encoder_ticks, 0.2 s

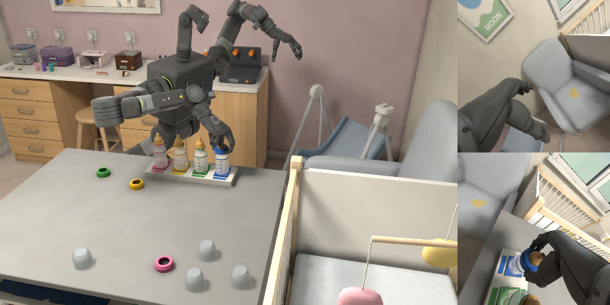R joints 130 73 -112 139 68 -71 67, 409 -242 133, 1 0 -100, 100 6 1, 45, tips 13 17 124, 25 77 125, 6 78 124, -10 43 56, -22 42 51. L joints 19 129 27 126 102 -67 63, 398 289 346, 17 3 -98, -96 -20 -18, 96, tips 15 12 123, 21 -106 124, 4 -106 125, -13 -107 122, -28 -104 102. Torso joints 185. Base. Camera 1198 -1352 848, -50 73 -47, 83 56 -2
3531,2876,776,3632,2820,1235,2814,45,13,17,124,25,77,125,6,78,124,-10,43,56,-22,42,51,2267,3518,2353,3476,3213,1284,2760,96,15,12,123,21,-106,124,4,-106,125,-13,-107,122,-28,-104,102,185,0,0,2048

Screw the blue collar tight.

3501,2740,792,3634,2806,1021,3208,30,18,51,114,22,59,122,6,63,121,-11,42,56,-22,42,51,2268,3519,2355,3474,3216,1282,2759,96,15,12,123,21,-106,124,4,-106,125,-13,-107,122,-28,-104,102,184,0,0,2048
